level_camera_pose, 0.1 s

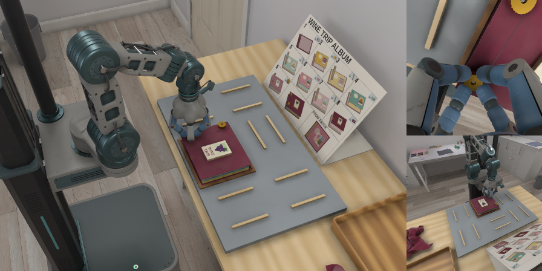R -45 1039 948, 0 100 1, 5 1 -100, 17, tips 0 -19 156, 17 0 156, 0 17 157, -19 0 157. Base. Camera 1111, 0 74 67, 100 0 0
R489760487500600501505501400017t500500500i500500500m500500500r500500500 B500500500

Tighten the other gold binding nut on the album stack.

R489760487500600501480501402002t500516491i476500486m503475485r526500485
